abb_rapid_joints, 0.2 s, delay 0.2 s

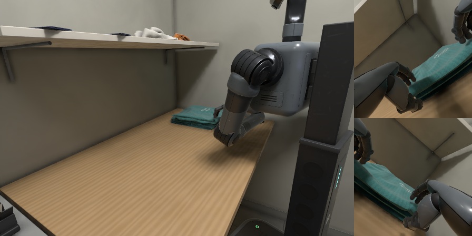R joints -26 57 -9 112 -44 1 92, 494 -304 878, 53 18 -83, 79 25 56, 47, tips 17 15 124, 26 78 125, 6 78 125, -15 78 121. L joints 23 -1 -78 87 -50 -103 92, 434 -112 875, 53 17 -83, -79 -25 -56, 48, tips 17 -15 124, 26 -79 125, 6 -79 125, -15 -79 121. Torso joints 659. Base. Camera -261 826 1251, 73 -61 -31, -65 -76 -3
T_ROB_R: MoveAbsJ [-26.3,57.4,-9.4,112.3,-44.3,1.3,92.1], vmax, fine, tool0;
T_ROB_R: g_MoveTo 47.1;
T_ROB_R: Set_thumb [17.2,14.8,123.6];
T_ROB_R: Set_index [26.4,78.3,124.9];
T_ROB_R: Set_middle [5.6,78.5,124.9];
T_ROB_R: Set_ring [-15.4,78.3,121.0];
T_ROB_L: MoveAbsJ [22.6,-1.5,-78.3,87.4,-49.7,-103.1,92.2], vmax, fine, tool0;
T_ROB_L: g_MoveTo 47.7;
T_ROB_L: Set_thumb [17.3,-14.5,123.8];
T_ROB_L: Set_index [26.4,-78.6,124.7];
T_ROB_L: Set_middle [5.6,-78.8,124.6];
T_ROB_L: Set_ring [-15.4,-78.6,120.8];
Set_torso [659.0];
Set_base [0.0,0.0,0.0];

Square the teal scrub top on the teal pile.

T_ROB_R: MoveAbsJ [-28.4,56.8,-8.0,113.5,-44.6,1.8,91.7], vmax, fine, tool0;
T_ROB_R: g_MoveTo 46.9;
T_ROB_R: Set_thumb [16.9,14.4,123.5];
T_ROB_R: Set_index [26.4,78.8,124.9];
T_ROB_R: Set_middle [5.6,78.3,124.8];
T_ROB_R: Set_ring [-15.0,78.4,120.9];
T_ROB_L: MoveAbsJ [23.4,-1.4,-80.1,88.1,-48.5,-105.2,93.0], vmax, fine, tool0;
T_ROB_L: g_MoveTo 47.4;
T_ROB_L: Set_thumb [17.2,-14.1,123.7];
T_ROB_L: Set_index [26.5,-79.2,125.0];
T_ROB_L: Set_middle [5.6,-79.5,124.4];
T_ROB_L: Set_ring [-15.4,-78.8,120.8];
